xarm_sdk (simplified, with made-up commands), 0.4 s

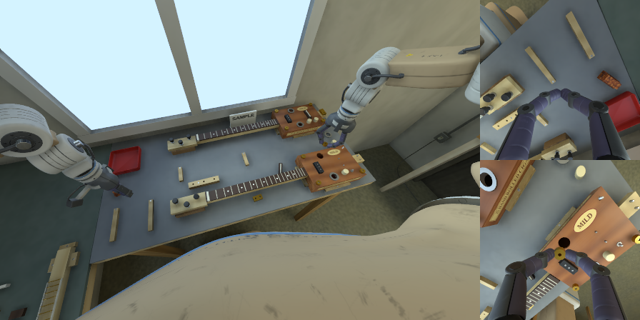R 397 -465 124, -1 0 -100, -77 -64 0, 14, tips 0 -16 145, 0 14 146. L 368 308 127, 0 0 -100, 52 85 0, 0, tips 0 8 145, 0 -5 146. Base. Head -14 57. Camera 84 -18 644, 52 -13 -84, -25 -97 0
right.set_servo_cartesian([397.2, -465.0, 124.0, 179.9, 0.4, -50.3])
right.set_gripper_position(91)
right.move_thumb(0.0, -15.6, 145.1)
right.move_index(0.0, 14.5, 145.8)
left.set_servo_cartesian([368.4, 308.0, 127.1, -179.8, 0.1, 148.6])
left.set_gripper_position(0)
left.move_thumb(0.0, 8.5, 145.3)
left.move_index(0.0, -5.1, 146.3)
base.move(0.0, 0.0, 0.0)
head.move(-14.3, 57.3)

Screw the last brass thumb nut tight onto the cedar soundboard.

right.set_servo_cartesian([396.0, -554.1, 120.8, 179.9, 0.2, -37.9])
right.set_gripper_position(0)
right.move_thumb(0.0, -6.3, 141.6)
right.move_index(0.0, 0.8, 140.5)
left.set_servo_cartesian([368.3, 308.1, 126.7, -179.8, 0.1, 148.6])
left.move_thumb(0.0, 6.9, 143.8)
left.move_index(0.0, -1.5, 144.9)
base.move(0.1, 0.0, 0.0)
